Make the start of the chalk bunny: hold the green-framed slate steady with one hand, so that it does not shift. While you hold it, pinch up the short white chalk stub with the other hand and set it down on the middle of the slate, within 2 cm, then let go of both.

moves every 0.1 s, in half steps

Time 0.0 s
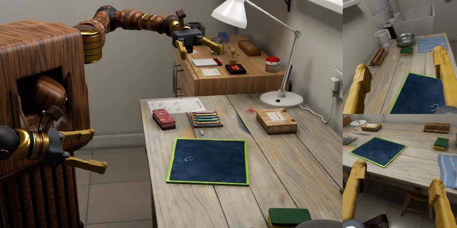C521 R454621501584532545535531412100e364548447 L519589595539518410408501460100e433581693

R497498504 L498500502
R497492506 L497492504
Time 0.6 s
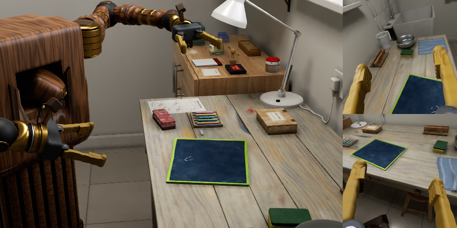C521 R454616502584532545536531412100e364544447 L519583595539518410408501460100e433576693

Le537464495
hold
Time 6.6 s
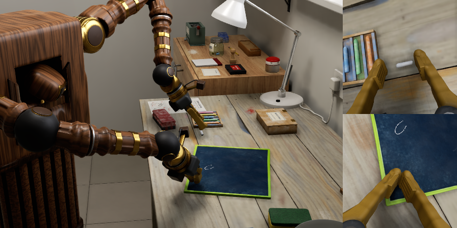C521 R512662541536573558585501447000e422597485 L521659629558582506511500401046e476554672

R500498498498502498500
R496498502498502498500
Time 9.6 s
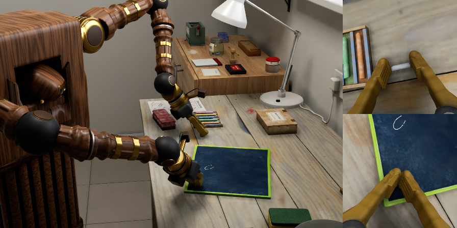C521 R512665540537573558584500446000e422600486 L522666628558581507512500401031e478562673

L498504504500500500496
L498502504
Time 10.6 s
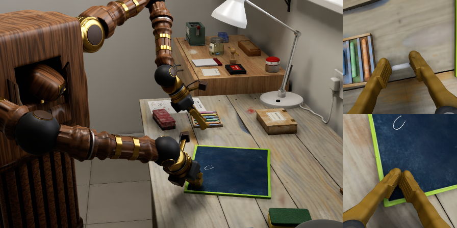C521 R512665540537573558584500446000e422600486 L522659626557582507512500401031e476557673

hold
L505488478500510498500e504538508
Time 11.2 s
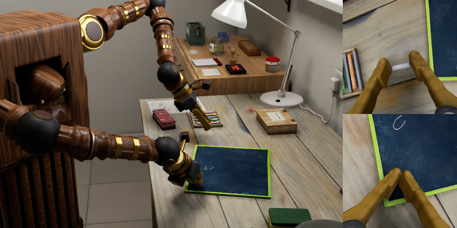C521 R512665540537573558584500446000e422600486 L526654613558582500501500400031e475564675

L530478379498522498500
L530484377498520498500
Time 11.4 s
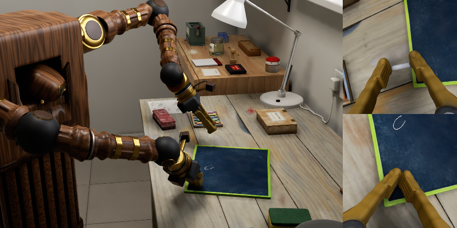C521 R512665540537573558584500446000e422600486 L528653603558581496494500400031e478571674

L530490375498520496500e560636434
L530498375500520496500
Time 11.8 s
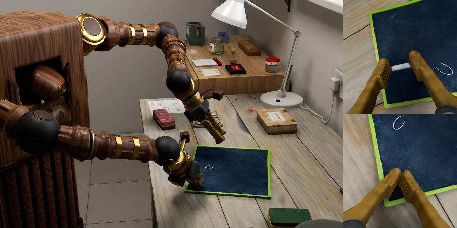C521 R512665540537573558584500446000e422600486 L533653582558581490483500401031e486590664

L528528383498520496500
L525540399498520496500
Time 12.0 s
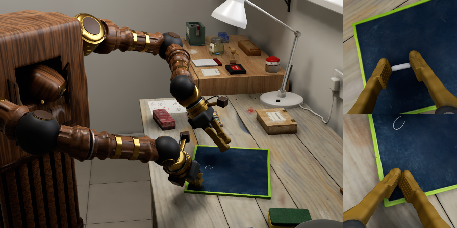C521 R512665540537573558584500446000e422600486 L536655573558580487478500402031e490597657

L519548419498522496500
L512550444498522496500e510554446
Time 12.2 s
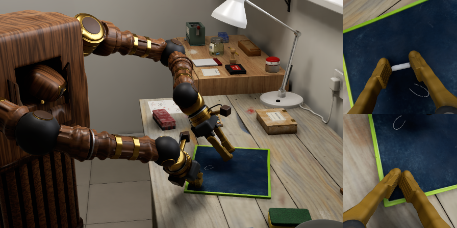C521 R512665540537573558584500446000e422600486 L538659566558580483472500404031e492602652

L507546468498524494500
L502536486498522494500
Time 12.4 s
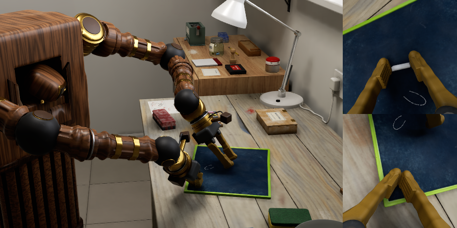C521 R512665540537573558584500446000e422600486 L538663563558579479466500406031e492605650

L500524496498518496515
hold
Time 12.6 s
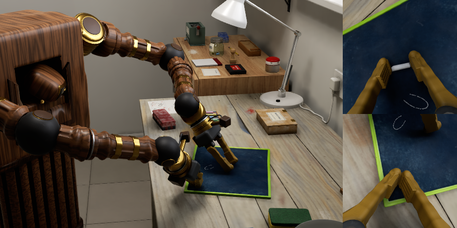C521 R512665540537573558584500446000e422600486 L538665562558578476461500408035e491605650

R494504502
hold
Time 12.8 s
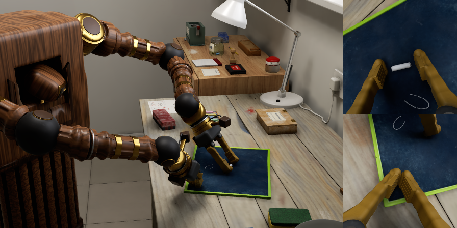C521 R512665540537573558584500446000e422600486 L538665562558578475460500408046e491605651

hold
L498502504
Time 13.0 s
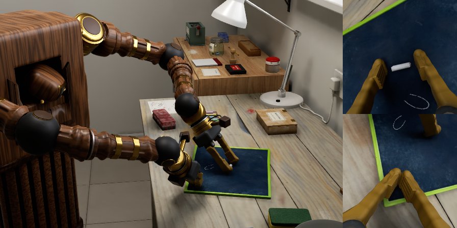C521 R512665540537573558584500446000e422600486 L538665562558578475460500408046e491605651

hold
hold
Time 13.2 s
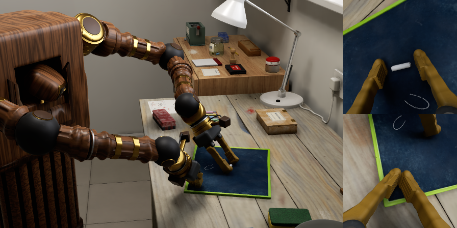C521 R512665540537573558584500446000e422600486 L538665562558578475460500408046e491605651

R492488500 L498486504
R492468498498500500540 L496468506
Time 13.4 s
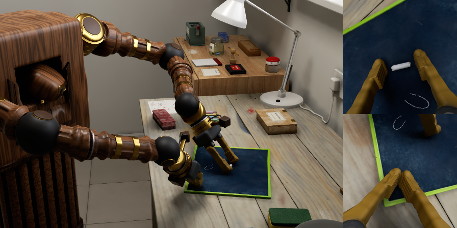C521 R512665540537573558584500446000e422600486 L538664563557578475460500408046e491605651

R486436490498500500540 L488434508
R481406481500500500540 L474408511
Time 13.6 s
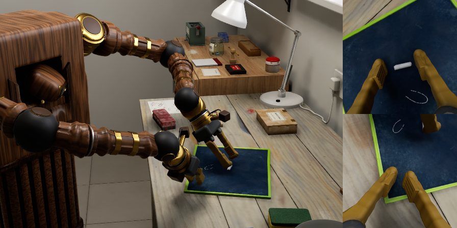C521 R512660540537573557584500446020e422597484 L537659563557578475460500408046e491603652

R471394467500500500540 L457396519
R466392453500500500530 L443394526e502468514
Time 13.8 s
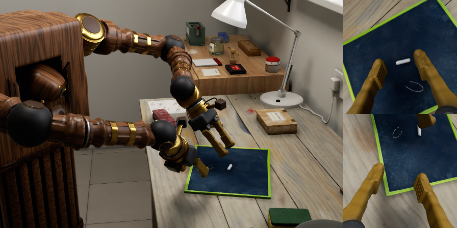C521 R510651537537573558584500446058e421591479 L534650564557578475460500408046e491599654

R460402445 L437406530
R460418447 L437422530
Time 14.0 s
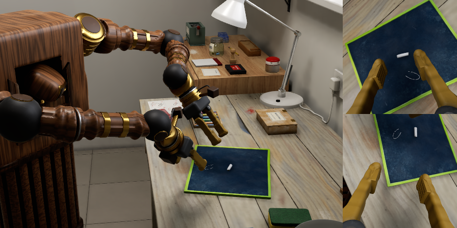C521 R507644532537573557584500446060e418585473 L529642567558578475460500408046e491595657

R469446461 L455450523
R483470479 L474474513
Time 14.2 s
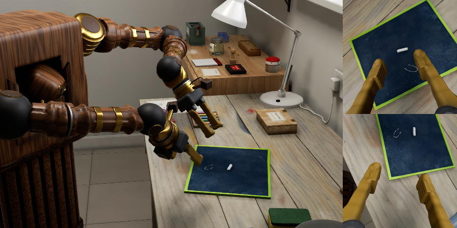C521 R504639528537573557584500446060e415582468 L525638568557578475460500408046e490592659

L490490506
hold
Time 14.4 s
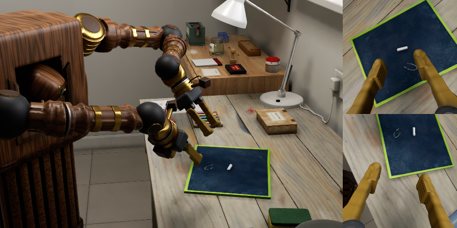C521 R504639528537573558584500446060e414581467 L525638568557578475460500408046e490591660

hold
hold
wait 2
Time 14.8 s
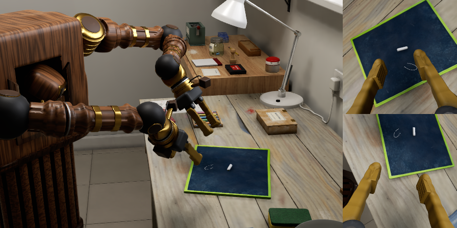C521 R504639528537573558584500446060e414581467 L525638568557578475460500408046e490591660

hold
R494500504
hold
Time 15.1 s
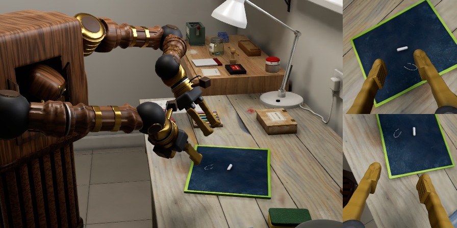C521 R504639528537573558584500446060e414581467 L525638568557578475460500408046e490591660

hold
hold
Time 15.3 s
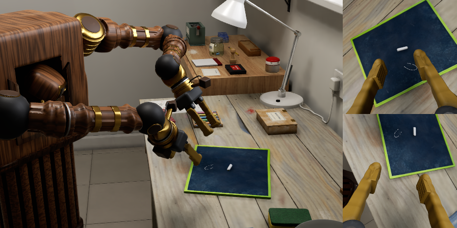C521 R504639528537573558584500446060e414581467 L525638568557578475460500408046e490591660

hold
hold
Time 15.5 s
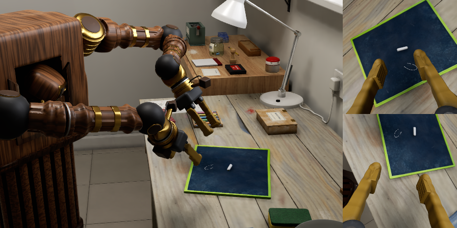C521 R504639528537573558584500446060e414581467 L525638568557578475460500408046e490591660

hold
hold
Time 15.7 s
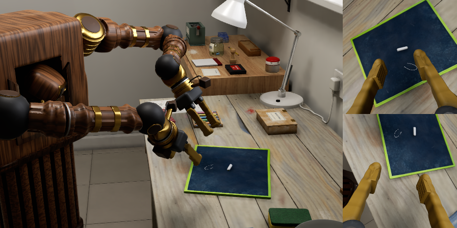C521 R504639528537573558584500446060e414581467 L525638568557578475460500408046e490591660

hold
hold
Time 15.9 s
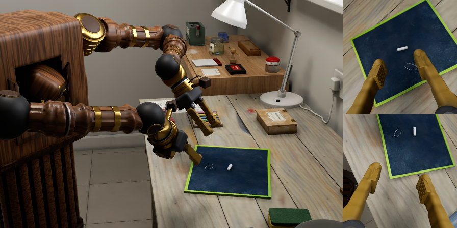C521 R504639528537573558584500446060e414581467 L525638568557578475460500408046e490591660

done
